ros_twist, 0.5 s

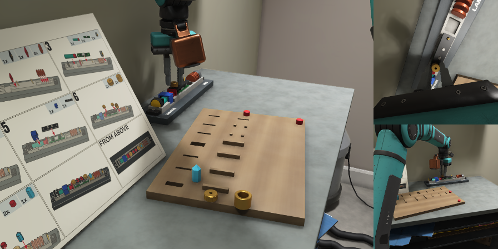R 847 -310 70, 0 0 -100, -61 -80 0, 20. Camera 218 395 358, 58 -71 -40, -77 -64 1

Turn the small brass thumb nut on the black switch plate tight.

twist: {linear: {x: 0.000, y: 0.000, z: 0.000}, angular: {x: 0.00, y: 0.00, z: -1.94}}
gripper: {position: 0.016}
